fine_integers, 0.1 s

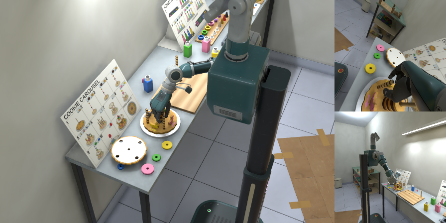R 382 -103 97, -1 0 -100, 31 95 -1, 17, tips 15 24 124, 15 69 125, 7 43 69, -10 41 61, -22 40 56. Base. Camera -202 1114 1530, 29 -63 -72, -92 -40 -2
38222,-10274,9702,-4913,-30888,67,1674,1495,2401,12449,1526,6871,12531,665,4279,6935,-1032,4102,6095,-2197,3954,5607,0,0,0

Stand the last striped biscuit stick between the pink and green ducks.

38174,-10294,9781,-4913,-30889,67,1612,1496,2506,12451,1520,6882,12528,663,4349,7306,-1036,4009,6562,-2143,3966,5739,4,-4,0
